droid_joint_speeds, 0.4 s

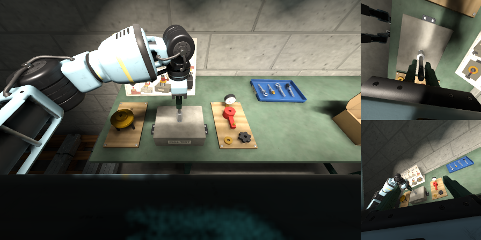R joints 136 138 -24 144 -37 77 38, 107 -353 501, 96 18 -22, 10 -93 -35, 110. L joints 101 12 -81 86 -94 98 167, 473 6 191, 0 0 -100, 100 5 0, 21. Torso joints 488. Base. Head 0 53. Camera 126 0 542, 60 0 -80, 0 -100 0

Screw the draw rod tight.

[0.00, 0.00, 0.00, 0.00, 0.00, 0.00, 0.00, 0.00, 0.00, 0.00, 0.00, 0.01, 0.00, 0.00, 0.02, 0.97, 0.000, 0.000, 0.000, 0.000, 0.00, 0.00]
